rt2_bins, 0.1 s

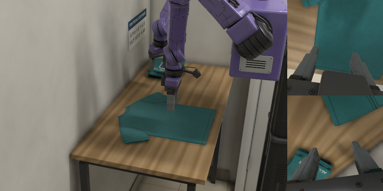R 453 -237 139, 9 -17 -98, 74 67 -5, 65. L 332 93 127, 0 0 -100, -3 -100 0, 65. Base. Camera 144 1451 842, 20 -87 -45, -97 -22 1

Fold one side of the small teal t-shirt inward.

0 128 128 127 129 127 130 78 127 125 127 128 128 128 79 128 128 128
